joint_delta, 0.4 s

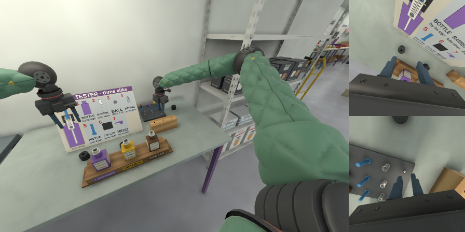R joints 111 40 -125 90 -73 69 101, 869 -283 63, -1 0 -100, -86 -50 1, 23. L joints 105 49 -97 111 -79 91 82, 720 203 212, 0 0 -100, 34 -94 0, 54. Torso joints 624. Base. Camera 144 -39 540, 73 -36 -58, -44 -90 0

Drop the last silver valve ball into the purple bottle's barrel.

R489497499490493491496500 L500500500501500500500500 B500500500
